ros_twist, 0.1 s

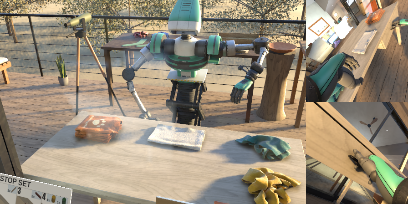R 516 -242 657, 82 -6 -57, 56 -4 82, 0, tips 65 96 80, 22 72 125, 5 84 111, -12 82 115, -25 35 89. L 451 392 955, 12 -11 -99, -78 60 -16, 35, tips 15 -22 124, 21 -72 125, 4 -72 125, -12 -72 122, -28 -74 110. Base. Camera 2069 417 1733, -85 -29 -45, -30 95 -4

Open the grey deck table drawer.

right_twist: {linear: {x: -0.030, y: -0.004, z: 0.002}, angular: {x: 0.00, y: 0.00, z: 0.00}}
right_gripper: {position: 0.000}
right_thumb: {thumb_x: 0.000, thumb_y: 0.000, thumb_z: 0.000}
right_index: {index_x: -0.002, index_y: 0.019, index_z: -0.001}
right_middle: {middle_x: 0.000, middle_y: 0.000, middle_z: 0.000}
right_ring: {ring_x: 0.000, ring_y: 0.000, ring_z: 0.000}
right_little: {little_x: 0.000, little_y: 0.000, little_z: 0.000}
left_twist: {linear: {x: 0.000, y: 0.000, z: 0.000}, angular: {x: 0.00, y: 0.00, z: 0.00}}
left_gripper: {position: 0.034}
left_thumb: {thumb_x: 0.000, thumb_y: 0.000, thumb_z: 0.000}
left_index: {index_x: 0.000, index_y: 0.000, index_z: 0.000}
left_middle: {middle_x: 0.000, middle_y: 0.000, middle_z: 0.000}
left_ring: {ring_x: 0.000, ring_y: 0.000, ring_z: 0.000}
left_little: {little_x: 0.000, little_y: 0.000, little_z: 0.000}
cmd_vel: {linear: {x: 0.000, y: 0.000}, angular: {z: 0.00}}
